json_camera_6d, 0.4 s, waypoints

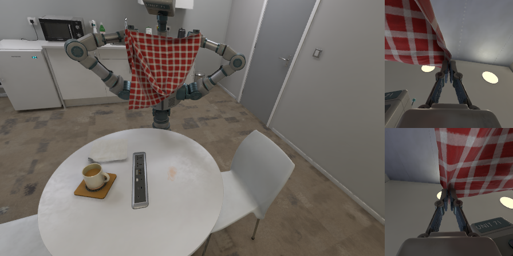R -303 -445 880, 18 45 -87, 98 -2 19, 4. L 41 -456 946, 20 46 -86, 98 -4 21, 3. Base. Camera 1562, 10 -81 -57
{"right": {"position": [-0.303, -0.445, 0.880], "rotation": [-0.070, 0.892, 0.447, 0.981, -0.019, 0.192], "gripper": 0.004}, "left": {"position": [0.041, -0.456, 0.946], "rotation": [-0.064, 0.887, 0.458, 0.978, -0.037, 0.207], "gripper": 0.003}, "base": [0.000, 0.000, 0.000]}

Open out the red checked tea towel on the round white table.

{"right": {"position": [-0.303, -0.445, 0.880], "rotation": [-0.069, 0.892, 0.446, 0.981, -0.019, 0.191], "gripper": 0.000}, "left": {"position": [0.041, -0.456, 0.946], "rotation": [-0.064, 0.887, 0.458, 0.978, -0.037, 0.207], "gripper": 0.005}, "base": [0.000, 0.000, 0.000]}
